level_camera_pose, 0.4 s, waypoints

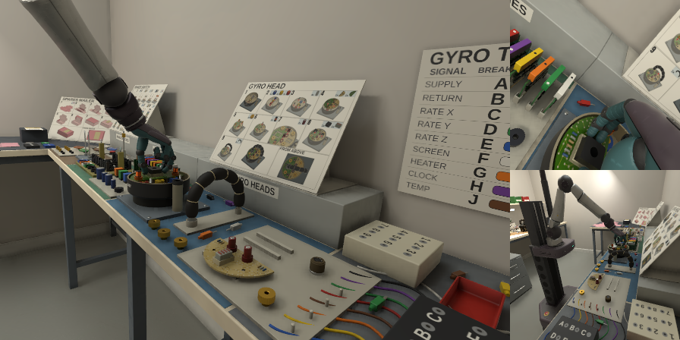R -275 190 796, 1 100 0, 75 0 67, 38, tips 15 20 125, 24 73 125, 7 73 125, -10 41 61, -22 40 55. Base. Camera 1081, 1 21 98, 100 -7 0
R431547449501600500575500567038t500500500i500500500m500500500r500500500l500500500 B500500500

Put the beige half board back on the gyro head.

R432544449501600500575500567038m500499500r501498503l501498502 B500499500
